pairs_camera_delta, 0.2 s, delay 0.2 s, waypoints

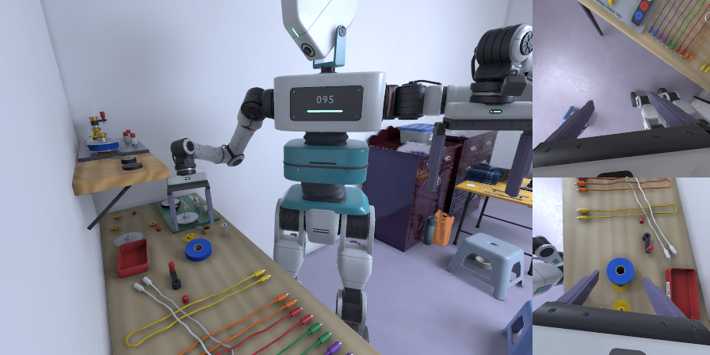R -242 155 859, 16 99 -5, -94 14 -31, 102. L 417 19 523, 3 95 32, -96 -6 27, 128. Base. Camera 515, -3 -95 -32

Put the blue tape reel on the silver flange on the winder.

R: position x=+12 y=+50 z=-7 rotation rx=+2.0 ry=-6.3 rz=-1.0 | L: position x=+0 y=+0 z=+0 | base forward=+0 left=+0 turn_left=+0.0
